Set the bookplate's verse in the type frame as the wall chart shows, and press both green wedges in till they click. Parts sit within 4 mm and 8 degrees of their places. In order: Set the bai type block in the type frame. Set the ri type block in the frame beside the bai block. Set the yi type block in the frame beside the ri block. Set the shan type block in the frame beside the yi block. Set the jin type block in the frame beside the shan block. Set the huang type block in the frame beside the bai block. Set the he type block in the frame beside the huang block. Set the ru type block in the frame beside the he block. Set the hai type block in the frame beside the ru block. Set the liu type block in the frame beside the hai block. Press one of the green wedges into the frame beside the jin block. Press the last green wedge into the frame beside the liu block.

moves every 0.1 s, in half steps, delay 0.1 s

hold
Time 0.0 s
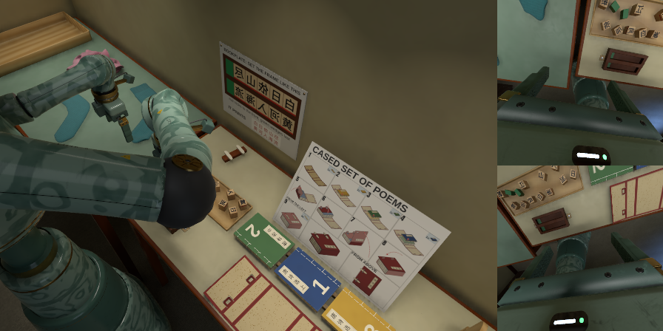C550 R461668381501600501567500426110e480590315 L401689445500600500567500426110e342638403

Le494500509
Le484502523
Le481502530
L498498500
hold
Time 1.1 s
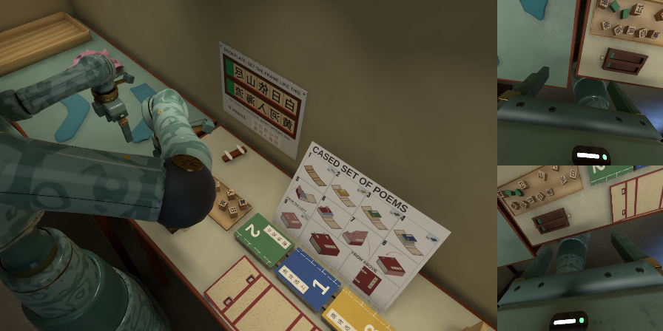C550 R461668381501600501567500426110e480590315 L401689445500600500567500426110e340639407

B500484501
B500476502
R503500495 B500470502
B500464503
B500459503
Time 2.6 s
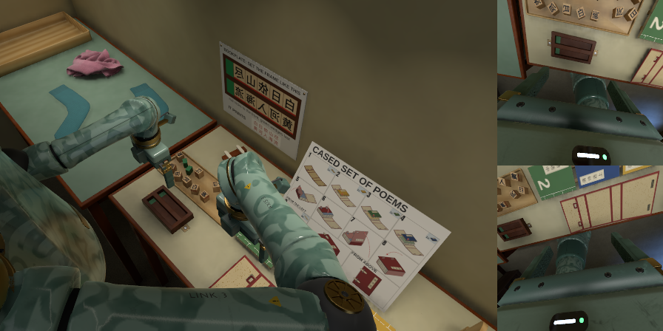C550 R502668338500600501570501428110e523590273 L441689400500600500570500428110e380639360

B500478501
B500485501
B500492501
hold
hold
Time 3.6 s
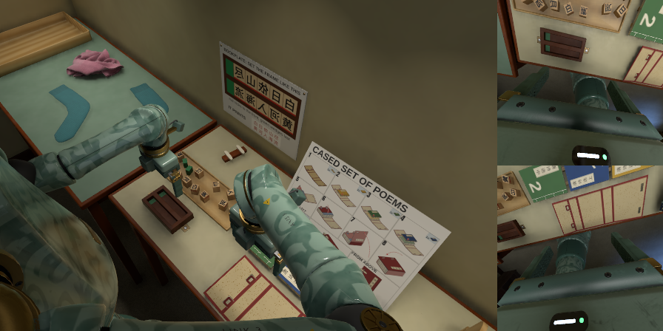C550 R507667334500600501570500428110e528589268 L445689395500600500570500429110e385639355

R505456495
R510438492
R515420489
R515410487
R515406487
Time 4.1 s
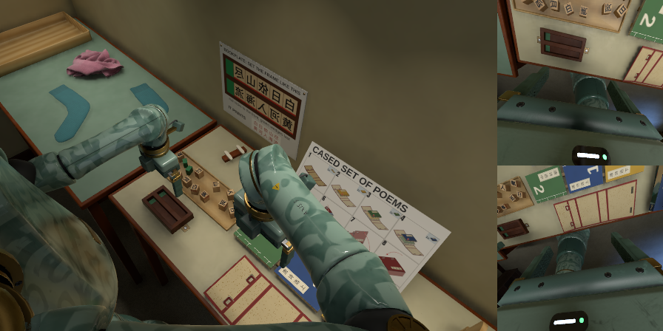C550 R510650331501600501570500428110e532579264 L445689395500600500570500429110e385639355

R515404487
R515404487
R515404487498500501500
R517404488
R516404485
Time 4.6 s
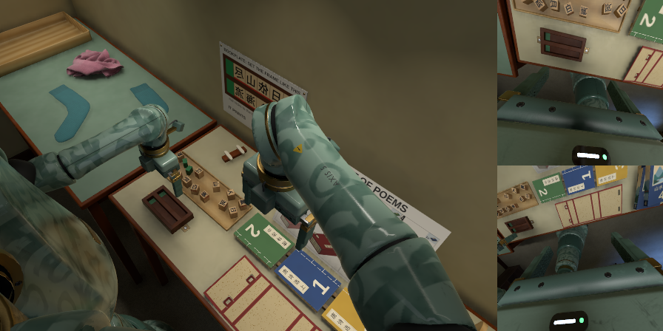C550 R514624328500600501570500428110e534564258 L445689395500600500570500429110e385639355

R516404485
R513406487
R513418489e497464487
R511432490e497476493
R508454494498502500500e497478493
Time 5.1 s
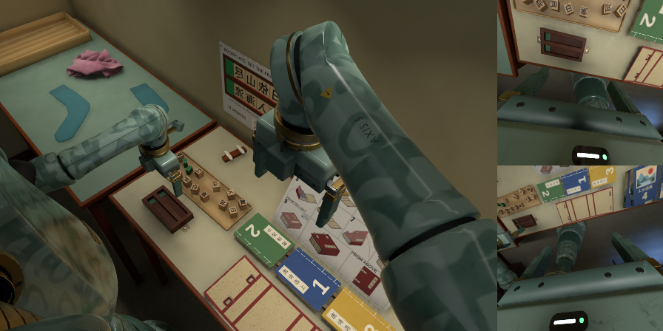C550 R518601324500600501570500428110e533554254 L445689395500600500570500429110e385639355

R505474497e499484498
R500490498
hold
hold
hold
R500498500
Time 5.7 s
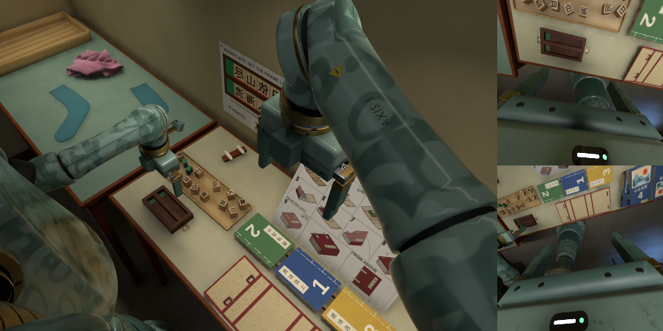C550 R519597324500600500569500428110e533552253 L445689395500600500570500429110e385639355

L506498499500502500500
L522494495499506498500
L544486490496510493500e518494521
L565478484494516490500e524490537
L580472482492522490500e535482545
L588466475492528490500e543476551
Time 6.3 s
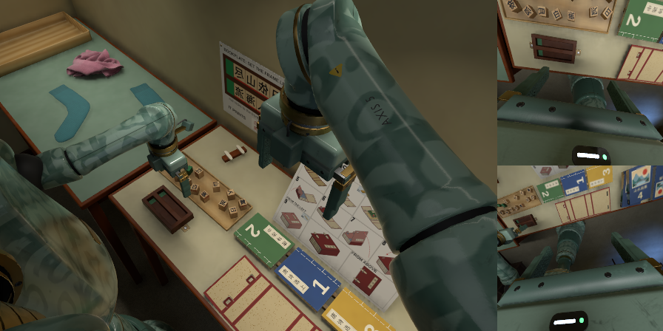C550 R519597324500600500569500428110e533551253 L456686392505600497563495422110e391636362

L591460472492530490500e549468561
L586456473491530494500e554458566
L577452479490530498500e559446571
L564452490493530503500e559436573
L550452508496524507500e558424575
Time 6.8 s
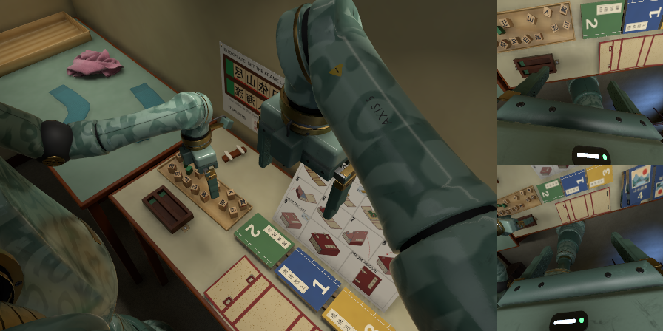C550 R519597324500600500569500428110e533551253 L479675386507599488539486409110e406624379

L533450526497516512500e554414574
L520446548500508516500e550404569
L508438570502500517500e543396563
L502428587505490515500e536392558
L495418601507482512500e526390553
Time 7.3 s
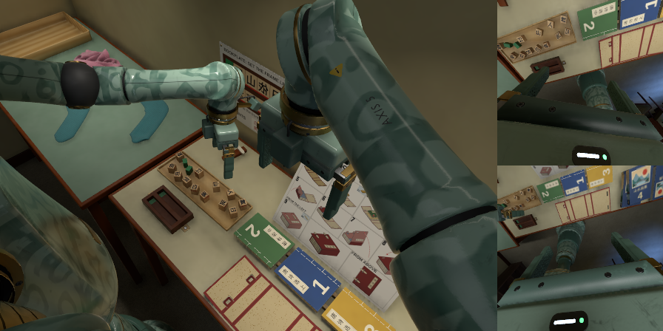C550 R519597324500600500569500428110e533551253 L486660397493599488532491406110e418598396

L492408611508476508500e519392543
L490398615509472504500e513394534
L489392610510468500500e507398524
L486390604511468496500e502408519
L487394591510470492500e494420515
